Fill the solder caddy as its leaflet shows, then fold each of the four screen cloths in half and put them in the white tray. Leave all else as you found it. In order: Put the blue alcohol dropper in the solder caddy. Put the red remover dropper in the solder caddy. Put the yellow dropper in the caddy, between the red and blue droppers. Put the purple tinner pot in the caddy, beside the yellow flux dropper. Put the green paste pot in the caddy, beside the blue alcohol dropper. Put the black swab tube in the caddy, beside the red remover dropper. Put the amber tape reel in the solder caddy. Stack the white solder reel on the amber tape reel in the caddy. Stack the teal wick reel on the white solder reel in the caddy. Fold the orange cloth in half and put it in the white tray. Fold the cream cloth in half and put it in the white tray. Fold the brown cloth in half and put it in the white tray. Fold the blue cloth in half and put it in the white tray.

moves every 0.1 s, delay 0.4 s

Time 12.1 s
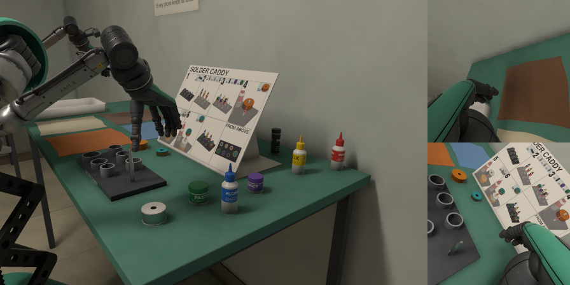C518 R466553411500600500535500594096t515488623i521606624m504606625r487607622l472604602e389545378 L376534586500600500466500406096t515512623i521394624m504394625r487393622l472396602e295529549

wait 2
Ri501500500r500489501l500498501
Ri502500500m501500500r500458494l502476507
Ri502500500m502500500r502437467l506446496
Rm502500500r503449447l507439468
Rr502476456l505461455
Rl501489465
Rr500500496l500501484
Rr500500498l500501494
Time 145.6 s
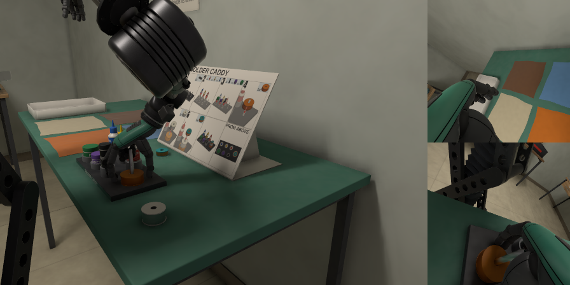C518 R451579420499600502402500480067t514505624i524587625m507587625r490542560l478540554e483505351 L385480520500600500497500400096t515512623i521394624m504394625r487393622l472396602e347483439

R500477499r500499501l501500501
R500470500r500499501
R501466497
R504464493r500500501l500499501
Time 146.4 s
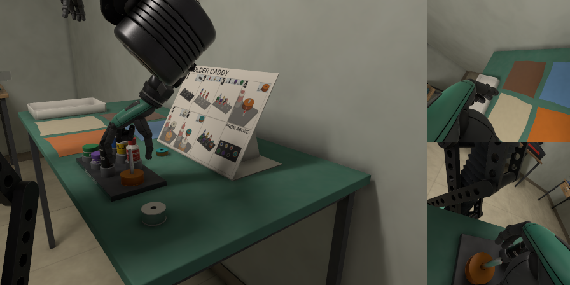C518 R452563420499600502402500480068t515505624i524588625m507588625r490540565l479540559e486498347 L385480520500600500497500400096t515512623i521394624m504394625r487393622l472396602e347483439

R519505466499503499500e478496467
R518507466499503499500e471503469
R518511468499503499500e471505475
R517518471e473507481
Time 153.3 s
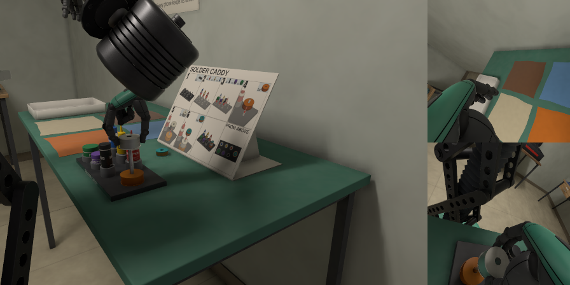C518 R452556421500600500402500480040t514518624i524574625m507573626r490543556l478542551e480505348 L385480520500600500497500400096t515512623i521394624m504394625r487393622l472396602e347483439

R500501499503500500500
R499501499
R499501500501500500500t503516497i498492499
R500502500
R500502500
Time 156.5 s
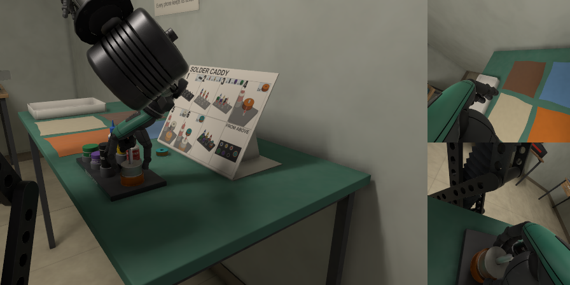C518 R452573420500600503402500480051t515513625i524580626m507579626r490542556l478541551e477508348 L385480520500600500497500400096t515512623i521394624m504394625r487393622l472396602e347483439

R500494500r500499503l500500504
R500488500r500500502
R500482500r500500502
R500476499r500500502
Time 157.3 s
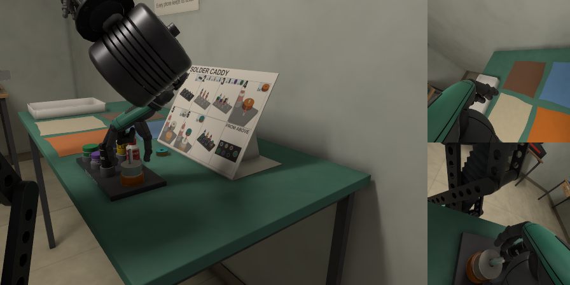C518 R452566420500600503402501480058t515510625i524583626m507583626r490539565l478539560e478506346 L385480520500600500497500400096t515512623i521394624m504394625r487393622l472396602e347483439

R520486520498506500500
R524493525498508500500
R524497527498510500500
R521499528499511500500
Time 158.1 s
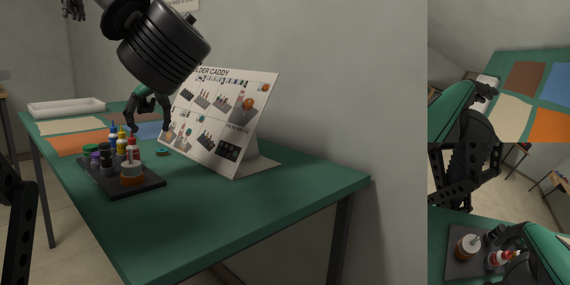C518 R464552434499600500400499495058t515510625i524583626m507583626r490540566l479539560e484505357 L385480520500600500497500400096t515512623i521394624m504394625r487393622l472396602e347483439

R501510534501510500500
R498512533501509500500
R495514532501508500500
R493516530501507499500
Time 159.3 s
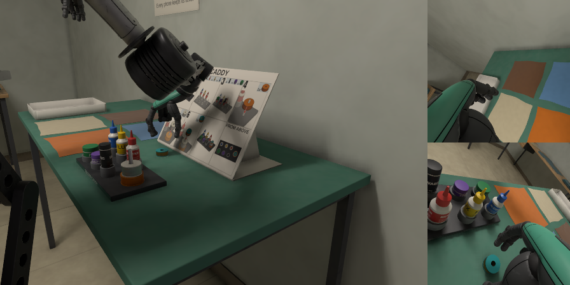C518 R464570472499600500404499530058t515510625i524583626m507583626r490540566l479539560e476512388 L385480520500600500497500400096t515512623i521394624m504394625r487393622l472396602e347483439

R496506504
hold
R500500500501500500500
hold
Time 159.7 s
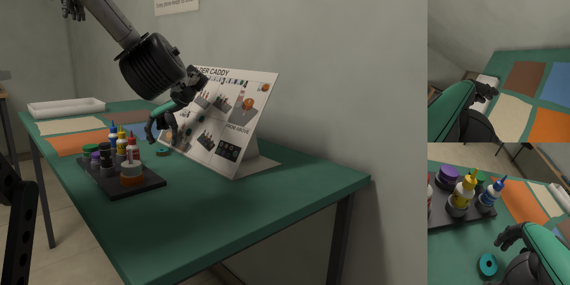C518 R461577477500600499405500531058t515510625i524583626m507583626r490540566l479539560e472513394 L385480520500600500497500400096t515512623i521394624m504394625r487393622l472396602e347483439

hold
R500502500t500501500m500499500
R500504500t500506500i499497500m500497499r500500499l500500499
R500507500t500502500i500498500r499500500l501500500
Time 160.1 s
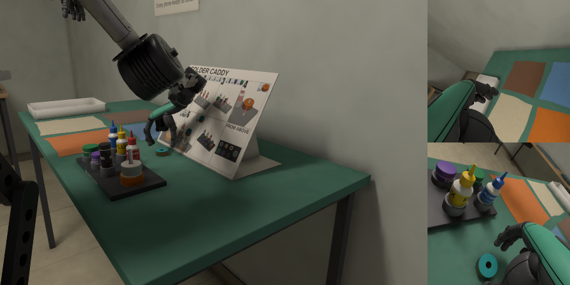C518 R461577478500600500405500532058t515510625i524583626m507583626r490540566l479539560e472514394 L385480520500600500497500400096t515512623i521394624m504394625r487393622l472396602e347483439

R500509500t500503500i500498500
R500511500t500508499i500496499m499495499r500500498l500500498
R500511500t500500499i500499500m500500501r500500501l500499500
R499508500t500498500m500501501r500500501
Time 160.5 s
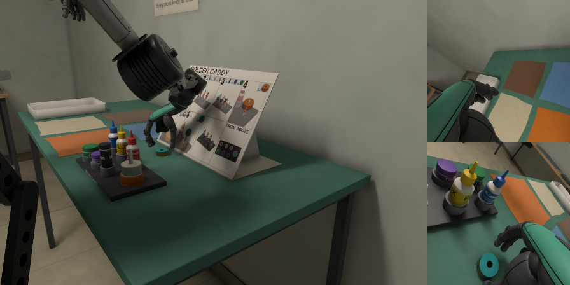C518 R461579478500600500405500532054t515513625i524582626m507581625r490540566l478539559e471514394 L385480520500600500497500400096t515512623i521394624m504394625r487393622l472396602e347483439

R499505500l500500501
Rm500501500
hold
Rt500503500i500497500m500497500
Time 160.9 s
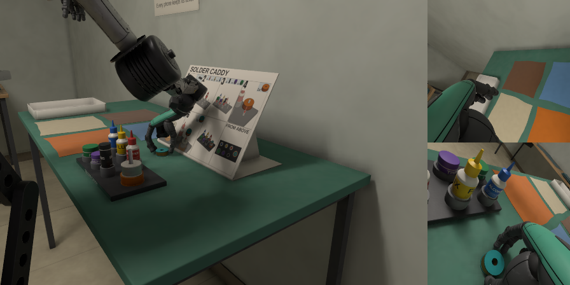C518 R461584478500600500405500532049t515515624i524580625m506580626r490540566l479539559e470514396 L385480520500600500497500400096t515512623i521394624m504394625r487393622l472396602e347483439

Rt500505500i500495500m500494500
Rt500505500i500495500
Rt500505500i500494500m500494500
Rt500504500i500494500m500494500
Rt500504500i500494500m500494500
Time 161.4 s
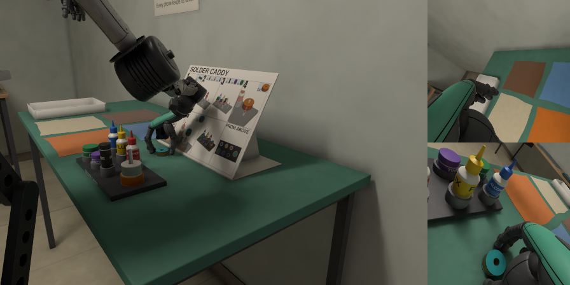C518 R461584478500600500405500532047t515515625i524578626m506578626r490540566l478539559e470514396 L385480520500600500497500400096t515512623i521394624m504394625r487393622l472396602e347483439

Rt500505500i500494500m500494500
Rt500502500i500499500m500494500
Ri500498499m500499499
Rt501508499i499496499m500497499r500500499
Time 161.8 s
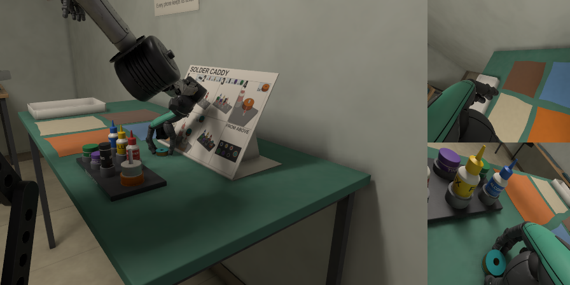C518 R461584478500600500405500532037t515519625i524571626m506571626r490540566l478539559e470514396 L385480520500600500497500400096t515512623i521394624m504394625r487393622l472396602e347483439

Rt501514497i499493498m500495497r500500497l501500497
Rt501517496i499492498m500493497
Rr500500497
R500500500i499491498r500500497l501501497
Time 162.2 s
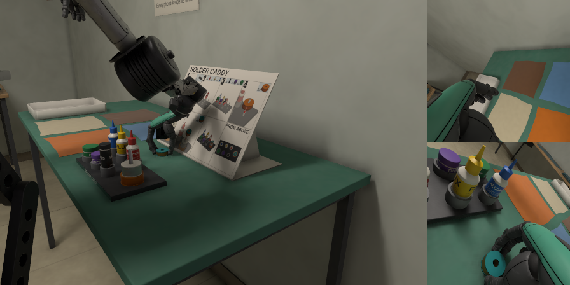C518 R461584478500600500405500532034t515519625i524569625m506568625r490540566l478539559e470514396 L385480520500600500497500400096t515512623i521394624m504394625r487393622l472396602e347483439

Rm499493498
Rr500500497
Rr500501497l500500498
hold
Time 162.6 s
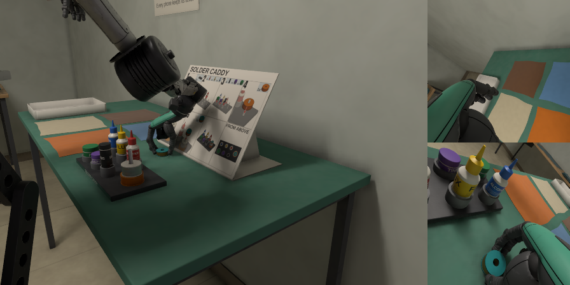C518 R461584478500600500405500532032t515521624i524569625m507567625r490540563l479539557e470514396 L385480520500600500497500400096t515512623i521394624m504394625r487393622l472396602e347483439

R500497500r500501497l500500498
R500494500
R500489499
R500484497r500501499l500501499
R502478494
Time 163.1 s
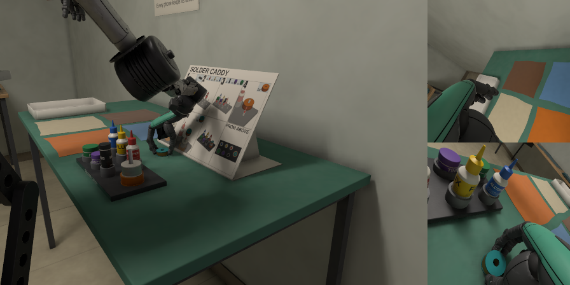C518 R461584478500600500405500532032t515521624i524569625m506567625r490541559l479540553e470514396 L385480520500600500497500400096t515512623i521394624m504394625r487393622l472396602e347483439

R504474491500499500500
R507474485500498500500r499501499l500501499
R508477479500496500500
R510479476499495500500e511497480
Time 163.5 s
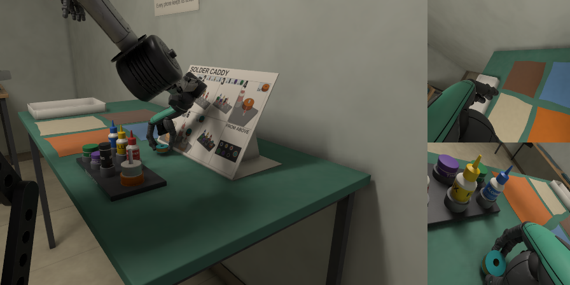C518 R461579477500600500405500532032t515521624i524569625m506567625r490541557l478541552e472514393 L385480520500600500497500400096t515512623i521394624m504394625r487393622l472396602e347483439

R510481474499495500500
R510483473499495500500
R510484472499494501500
R508485471499493501500
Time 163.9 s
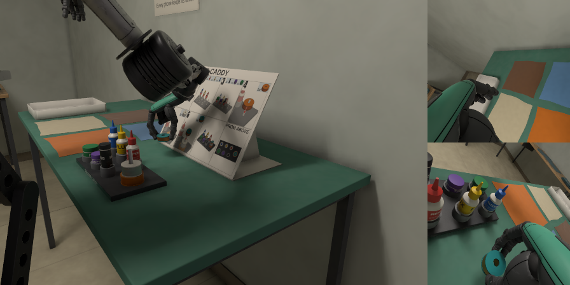C518 R464568470501600501404500528032t515521624i524569625m506567625r490542556l478542551e478512384 L385480520500600500497500400096t515512623i521394624m504394625r487393622l472396602e347483439

R505486470500492500500
R503488469500491500500
R501489468499491500500
R498490468499491500500
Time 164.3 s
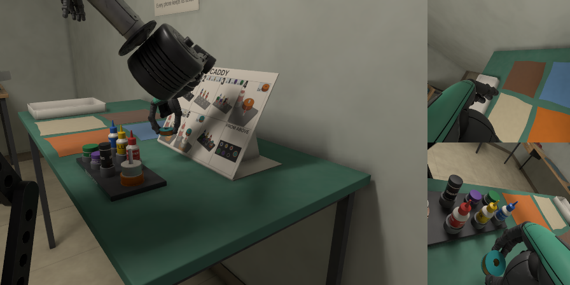C518 R468560459500600500402500520032t515521624i524569625m506567625r490542556l478542551e482509375 L385480520500600500497500400096t515512623i521394624m504394625r487393622l472396602e347483439

R495492468499491500500
R491495469499490500500
R487498470499489500500
R483502471499489500500
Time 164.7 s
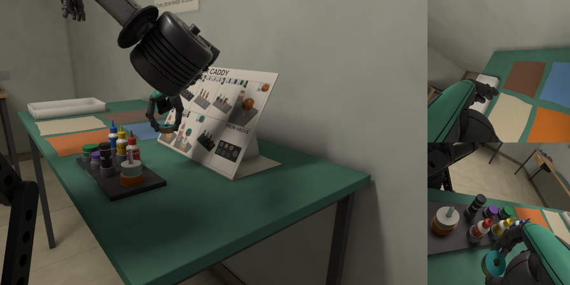C518 R469555445500600501400500507032t515521624i524569625m506567625r490542556l478542551e485506364 L385480520500600500497500400096t515512623i521394624m504394625r487393622l472396602e347483439

R480504473499490501500
R478505477500493501500
R478506480500495500500
R481506485499496500500
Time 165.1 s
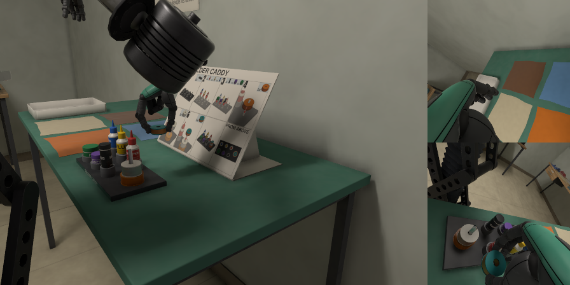C518 R464553432501600501400501492032t515521624i524569625m506567625r490542556l478542551e485504355 L385480520500600500497500400096t515512623i521394624m504394625r487393622l472396602e347483439

R485506490
R490505495
R493503497
hold
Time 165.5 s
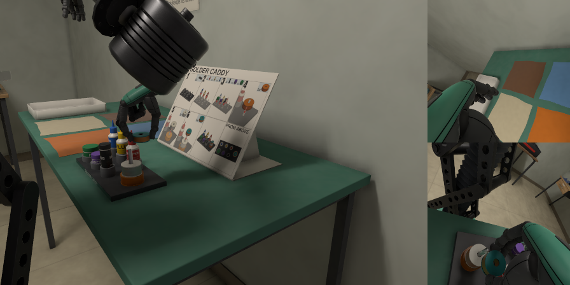C518 R456555423501600501402501482032t515521624i524569625m506567625r490542556l478542551e483504349 L385480520500600500497500400096t515512623i521394624m504394625r487393622l472396602e347483439

hold
hold
R500502500
R500504501
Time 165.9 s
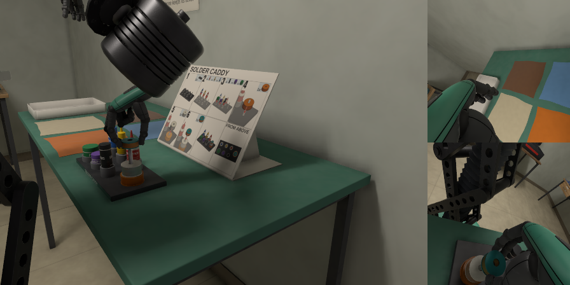C518 R451558420500600500402500480032t515521624i524569625m506567625r490542556l478542551e482504348 L385480520500600500497500400096t515512623i521394624m504394625r487393622l472396602e347483439

R500506501
R500506500
R500507500
R500508500
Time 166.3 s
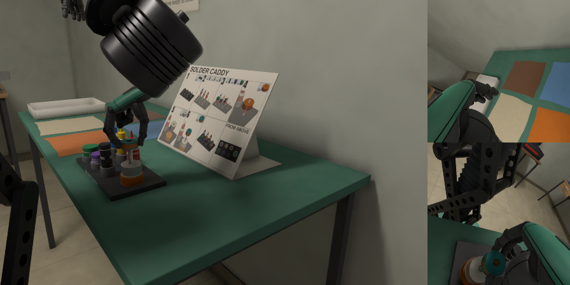C518 R451559420500600500402500480032t515521624i524569625m506567625r490542556l478542551e481504348 L385480520500600500497500400096t515512623i521394624m504394625r487393622l472396602e347483439

R500508500
R499509500
R499509500501499500500
R500509500
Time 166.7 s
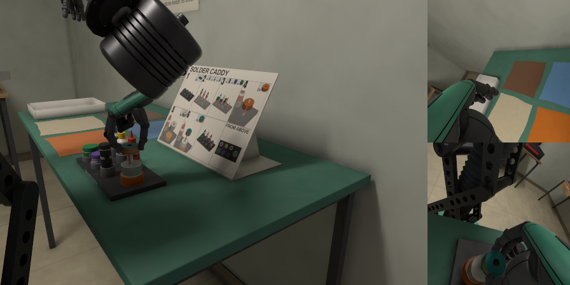C518 R451562421500600500402500480032t515521624i524569625m506567625r490542556l478542551e481505348 L385480520500600500497500400096t515512623i521394624m504394625r487393622l472396602e347483439

R500510500500500500500
R500509500
R500506500
hold
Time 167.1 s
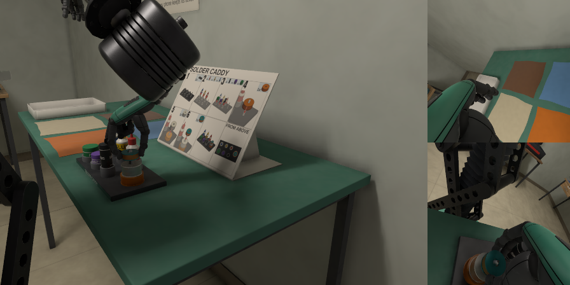C518 R451566421500600500402500480032t515521624i524569625m506567625r490542556l478542551e480506348 L385480520500600500497500400096t515512623i521394624m504394625r487393622l472396602e347483439

hold
Rt501512498i499493499m500495499r500501500
Rt500504500i500498500m500498500r500501500
Rt500499500i500501500m500501500r500499500
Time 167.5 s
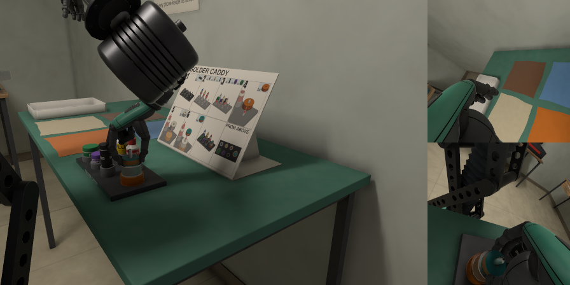C518 R451568421500600500402500480033t515520625i524569626m506567625r490543556l478542551e480506349 L385480520500600500497500400096t515512623i521394624m504394625r487393622l472396602e347483439

Rt500499500i500501500r500499500
Rt500499500i500502500m500502500
Rt500498500i500503500m500503500
Rt500495500i500507500m500509500r500500501l500499501
Rt500492500i500509500m500514500r500498503l500499503
Rt500496500m500512500r500499506l501497504
Rm500505500r500499504l501498505
Rr500500503l501499503
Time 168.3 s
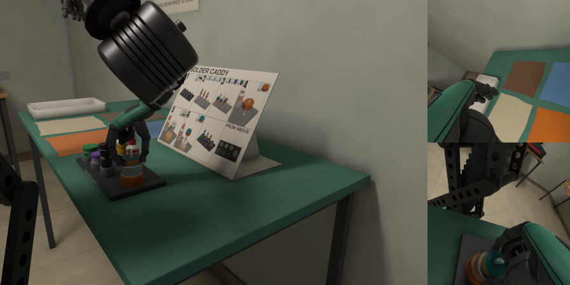C518 R451569421500600500402500480040t514517625i524573626m506571625r490542556l478542551e480506349 L385480520500600500497500400096t515512623i521394624m504394625r487393622l472396602e347483439

Rm500498500r500500502
R500499500r500500502l500500502
R500497500t501501500r500500502 L500501499
R500494500r500500502 L499502498e495503500
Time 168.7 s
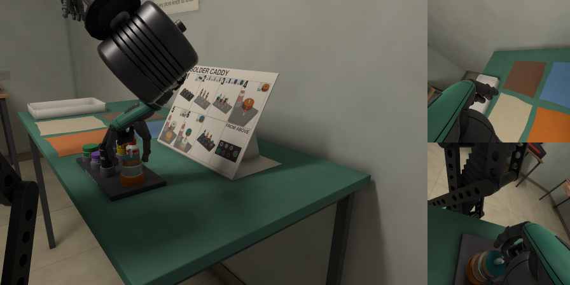C518 R451569421500600500402500480053t514513625i524580626m506581625r490540562l478539556e480506349 L385480520500600500497500400096t515512623i521394624m504394625r487393622l472396602e347483439

R500489500r500500502l501500502e499500498 L498505497e491505501
R500484499r500500502 L497507496500501499500e490508500
R499479499 L496510495e488511499
R500474500500501500500 L495512493500501499500e484512499
R500472503500504500500 L496515492e482512499
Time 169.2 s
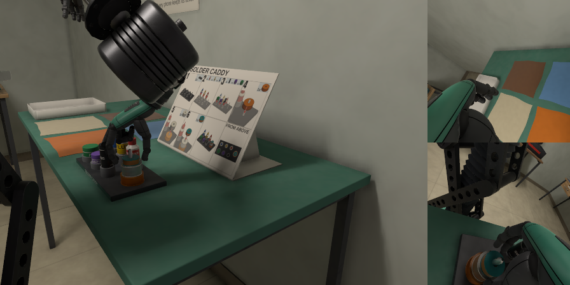C518 R451567421500600500402500480052t515513625i524580626m506580625r490540564l478539558e480506349 L385481520500600500497500400096t515512623i521394624m504394625r487393622l472396602e346484439

R499471506500508500500 L496515492500502499500e482512499
R498474510499511500500 L495515492e481512498
R498479513499514500500 L495515492499502499500e481510498
R499485515500516500500 L495515492e480509498
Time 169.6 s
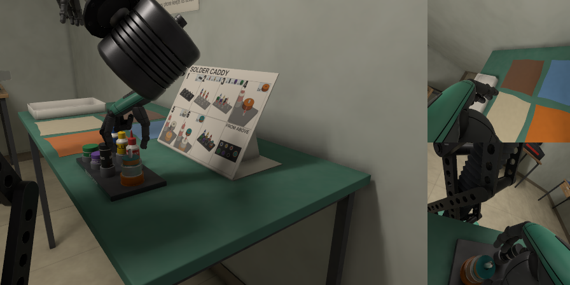C518 R451559421500600500402500480052t515513625i524580626m506580625r490540566l479539559e481505347 L383485518501600501496501400096t515512623i521394624m504394625r487393622l472396602e341488438

R499491515500516500500 L495516492499501499500e480509498
R499494515500515500500 L495516491500501499500e480508497
R499494516501516500500 L495514492500502499500e479506497
R499495516501516500500 L495515492e479505497
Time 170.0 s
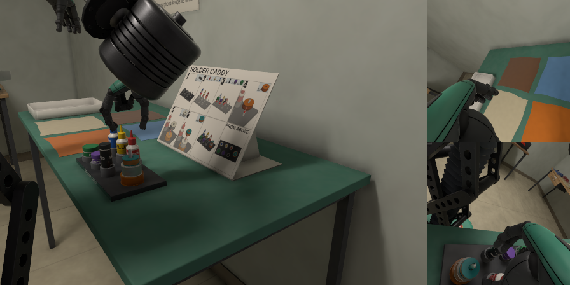C518 R451548425500600500400500496052t515513625i524580626m506580625r490540566l479539559e481505348 L382492514502600501494501400096t515512623i521394624m504394625r487393622l472396602e333493438

R499496516500516500500 L495516491499501499500e479505497
R498496516500516500500 L496515491499502499500e479503497
R498496516501516500500 L495515492e479502497
R498497516501515500500 L495515492500501499500e480502496
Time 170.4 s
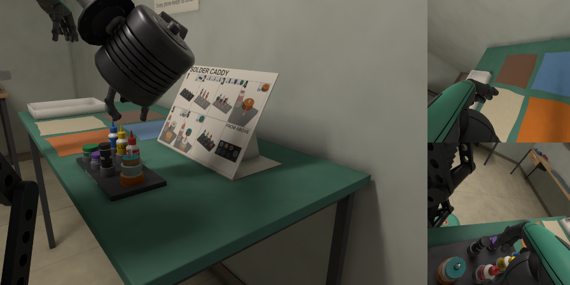C518 R450544431500600500402500520052t515513625i524580626m506580625r490540566l479539559e478507349 L380498511503600501492501400096t515512623i521394624m504394625r487393622l472396602e324497437

R497497516500515500500 L495515492500501499500e484505494
R495497516500516500500 L495515492499502499500
R494498516501516500500 L495516492499502499500
R494499515501516500500 L495515492500501499500
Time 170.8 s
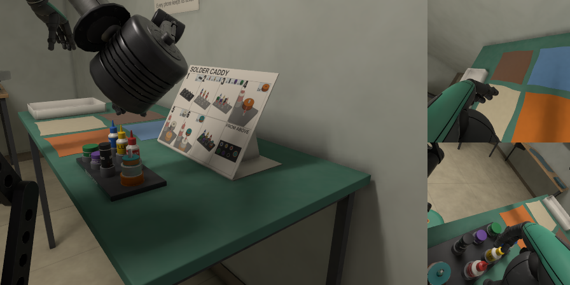C518 R450543438500600500409500542052t515513625i524580626m506580625r490540566l479539559e476510350 L377505507504600500490500401096t515512623i521394624m504394625r487393622l472396602e315498435

R493498515501516500500 L495515492500501499500
R490499515500516500500 L495515491500501499500
R488499515500516501500 L495515491500501499500
R488499516501516501500 L495515492500502499500
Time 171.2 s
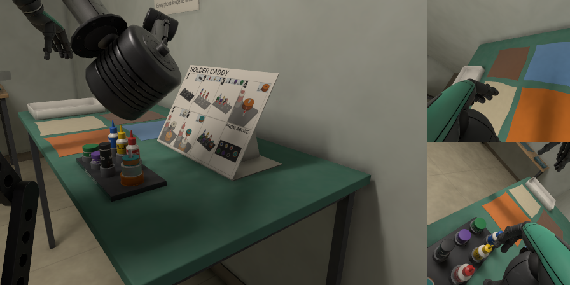C518 R448542445500600500422500562052t515513625i524580626m506580625r490540566l479539559e474513353 L375512504505600499488500401096t515512623i521394624m504394625r487393622l472396602e309501432

R487499516501515501500 L495515492
R486499517500515501500 L495515492499501499500
R486499517500516501500 L495516492499501499500
R485500518500516502500 L496515492500502499500
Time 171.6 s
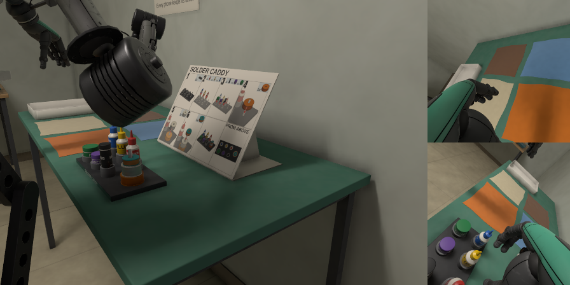C518 R444542453500600500441500581052t515513625i524580626m506580625r490540566l479539559e469517356 L373519500506600500486501401096t515512623i521394624m504394625r487393622l472396602e304506426

R484499518500516502500 L495516491
R483499518500515502500 L495515492500501499500
R482499518500515502500 L495515492500501499500
R482500519500516503500 L495515492
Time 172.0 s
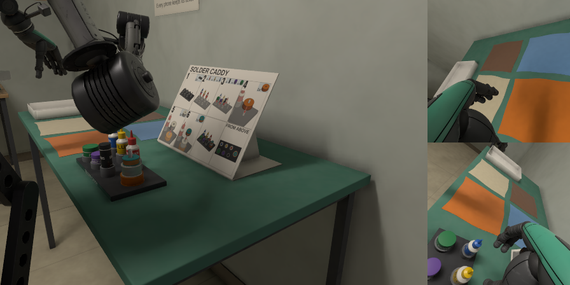C518 R438542460498600500462500592052t515513625i524580626m506580625r490540566l479539559e463522362 L371526496508600499484500401096t515512623i521394624m504394625r487393622l472396602e300509422

R481499519500516503500 L495515492499502499500
R480499518500515502500 L495515492
R480499517500513502500e484503518 L496514493
R483499514500511502500e494500517 L497511494500501500500
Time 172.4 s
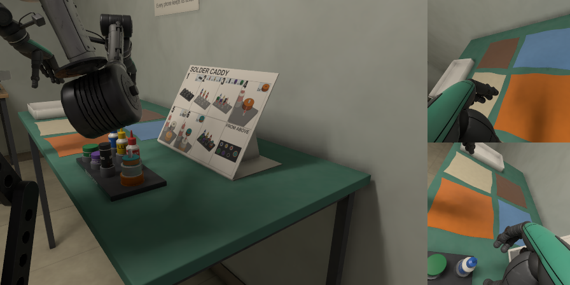C518 R431542467495600500481499598052t515513625i524580626m506580625r490540566l479539559e456525368 L369532493509600499482501402096t515512623i521394624m504394625r487393622l472396602e298511418

R488499511500509502500e496500514 L497509495
R492500507500506501500e497500509 L498506496
R494500504500504501500e501499506 L499503498500500499500
hold
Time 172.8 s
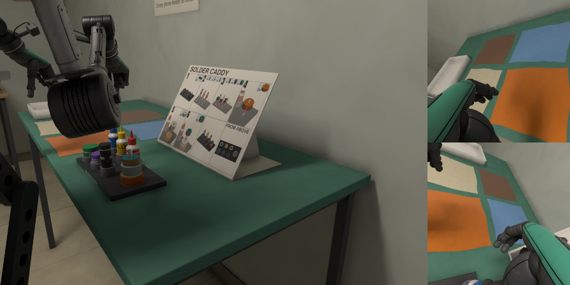C518 R422542476491600501505500600052t515513625i524580626m506580625r490540566l479539559e447528378 L367539490510600498480500402096t515512623i521394624m504394625r487393622l472396602e294513413

hold
hold
B501502498
B503508491
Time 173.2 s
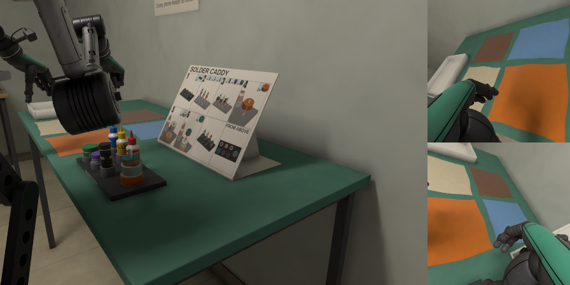C518 R418542479490599501513500599052t515513625i524580626m506580625r490540566l479539559e446527381 L366541488510599498480500402096t515512623i521394624m504394625r487393622l472396602e293513411

L499500500 B507516482
B511525473
B514533464
B518540456
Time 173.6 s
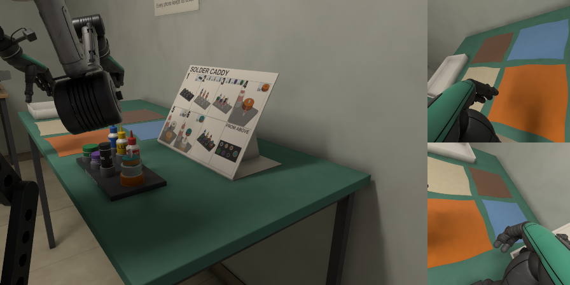C518 R419542479489599502515500599052t515513625i524580626m506580625r490540566l479539559e445527381 L367541489510599498478500402096t515512623i521394624m504394625r487393622l472396602e292513413

B522546449
B524552442
B526556436
B529560433
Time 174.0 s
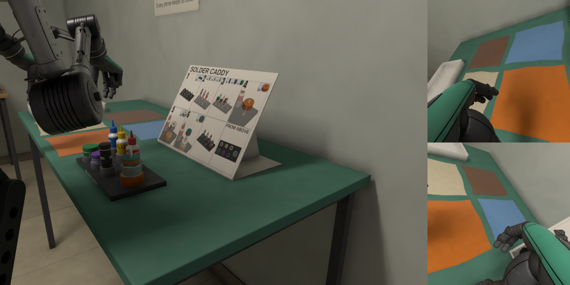C518 R416542480490599503525500597052t515513625i524580626m506580625r490540566l479539559e433527380 L365541496510599497469500405096t515512623i521394624m504394625r487393622l472396602e283513428

B530562430
B530563429
B530563429
B530562431
